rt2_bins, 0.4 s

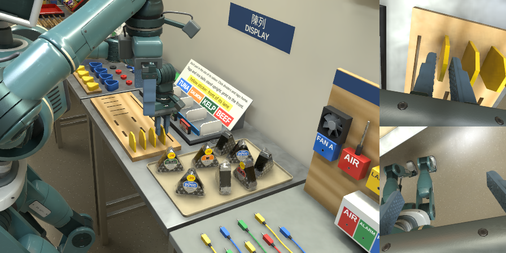R 324 -331 412, 0 0 -100, 0 -100 0, 110. L 450 102 64, 0 0 -100, -96 -26 0, 19. Base. Camera 229 -979 725, 24 83 -50, 97 -25 7

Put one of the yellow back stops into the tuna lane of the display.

0 128 128 128 128 128 128 0 128 128 128 128 128 128 255 128 128 128
